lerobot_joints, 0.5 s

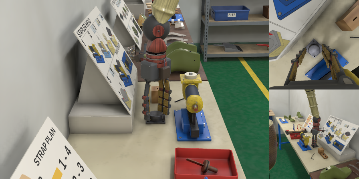R joints -11 46 33 80 1 20 -126, 608 114 832, 2 1 -100, -68 -73 -2, 64. Torso joints 395. Base. Camera 583 1171 1355, 8 -92 -39, -100 -7 -3
{"j1.pos": -11.0, "j2.pos": 46.1, "j3.pos": 32.8, "j4.pos": 79.8, "j5.pos": 0.5, "j6.pos": 19.9, "j7.pos": -126.4, "grip.pos": 48, "t1.pos": 394.6, "forward.pos": 0.0, "left.pos": 0.0, "turn_left.pos": 0.0}

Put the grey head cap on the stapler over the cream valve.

{"j1.pos": -11.0, "j2.pos": 46.1, "j3.pos": 32.8, "j4.pos": 79.8, "j5.pos": 0.5, "j6.pos": 19.9, "j7.pos": -126.4, "grip.pos": 23, "t1.pos": 394.6, "forward.pos": 0.0, "left.pos": 0.1, "turn_left.pos": 0.0}
